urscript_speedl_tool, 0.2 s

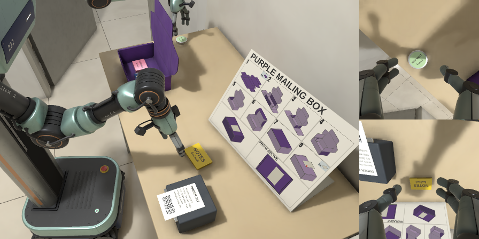R -21 692 503, 22 98 2, -48 9 88, 68, tips 0 -43 145, 12 42 146, -12 41 146. L 0 741 1210, 13 99 -5, -45 1 -89, 81, tips 0 50 145, 12 -48 147, -12 -48 146. Base. Camera 1623, -1 76 65, 100 1 0

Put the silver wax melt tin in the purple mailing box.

speedl(in_tool([-0.001, -0.001, 0.001, 0.00, 0.00, 0.00]), a=5) # right
rq_move(117) # right
set_thumb([0.000, 0.000, 0.000]) # right
set_index([0.000, 0.000, 0.000]) # right
set_middle([0.000, 0.000, 0.000]) # right
speedl(in_tool([-0.013, 0.002, 0.107, 0.00, 0.00, 0.00]), a=5) # left
rq_move(91) # left
set_thumb([0.000, 0.000, 0.000]) # left
set_index([0.000, 0.000, 0.000]) # left
set_middle([0.000, 0.000, 0.000]) # left
set_base([0.000, 0.000, 0.00])
